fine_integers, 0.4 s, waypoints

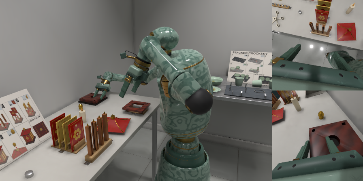R 635 -299 38, 30 76 -57, 93 -36 1, 53. L 309 374 328, 43 0 -90, -32 -93 -15, 110. Base. Camera 196 1257 649, 9 -94 -33, -100 -8 -2
63452,-29858,3755,-19833,-13636,-10377,5338,30850,37372,32827,-29372,5451,-6675,11000,0,0,0

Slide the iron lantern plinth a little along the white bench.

61921,-29242,3989,-19670,-13663,-10354,4298,30640,37457,32851,-29366,5448,-6715,11000,-16,5,0
